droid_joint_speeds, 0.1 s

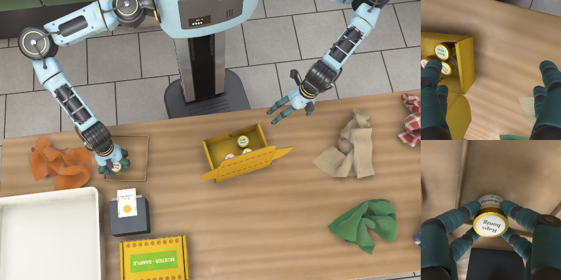R joints 65 89 -93 109 75 -54 -66, 402 -430 40, 18 1 -98, -2 100 0, 20, tips 19 -18 130, 19 18 130, -19 19 130, -19 -19 130. L joints 72 64 -80 120 88 -75 -32, 416 178 151, 3 -27 -96, -6 96 -27, 112, tips 19 66 131, 19 -66 131, -19 -66 132, -19 66 131. Torso joints 787. Base. Camera 863 -200 1411, -32 7 -94, 27 96 -2

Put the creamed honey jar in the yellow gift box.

[0.14, 0.18, 0.16, 0.20, 0.13, -0.28, -0.06, 0.96, 0.000, 0.000, 0.000, 0.000, 0.000, 0.000, 0.000, 0.000, 0.000, 0.000, 0.000, 0.000, 0.00, 0.00, 0.00, 0.01, 0.00, 0.00, 0.01, 0.00, 0.000, 0.000, 0.000, 0.000, 0.000, 0.000, 0.000, 0.000, 0.000, 0.000, 0.000, 0.000, 0.000, 0.000, 0.000, 0.00]
